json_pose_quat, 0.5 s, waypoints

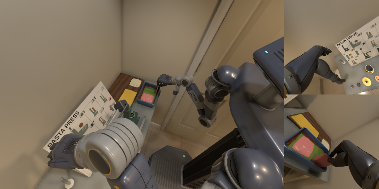R 371 -386 904, 26 -33 -91, 95 -7 30, 0, tips 15 39 125, 16 52 126, 7 45 63, -10 43 56, -22 41 51. L 536 293 1187, 0 0 -100, -100 0 0, 96, tips 15 12 123, 21 -106 124, 4 -106 125, -13 -107 122, -28 -104 102. Base. Camera 387 378 1603, 8 -66 -74, -96 -26 12
{"right": {"position": [0.371, -0.386, 0.904], "rotation": [0.214, 0.731, 0.648, -0.013], "gripper": 0.000, "thumb": [0.015, 0.039, 0.125], "index": [0.016, 0.052, 0.126], "middle": [0.007, 0.045, 0.063], "ring": [-0.010, 0.043, 0.056], "little": [-0.022, 0.041, 0.051]}, "left": {"position": [0.536, 0.293, 1.187], "rotation": [0.003, -0.707, 0.707, 0.000], "gripper": 0.096, "thumb": [0.015, 0.012, 0.123], "index": [0.021, -0.106, 0.124], "middle": [0.004, -0.106, 0.125], "ring": [-0.013, -0.107, 0.122], "little": [-0.028, -0.104, 0.102]}, "base": [0.000, 0.000, 0.000]}

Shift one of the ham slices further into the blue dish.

{"right": {"position": [0.410, -0.390, 0.866], "rotation": [0.214, 0.731, 0.648, -0.012], "thumb": [0.016, 0.053, 0.121], "index": [0.018, 0.040, 0.121], "little": [-0.021, 0.041, 0.051]}, "left": {"position": [0.537, 0.293, 1.186], "rotation": [0.002, -0.707, 0.707, 0.000]}}
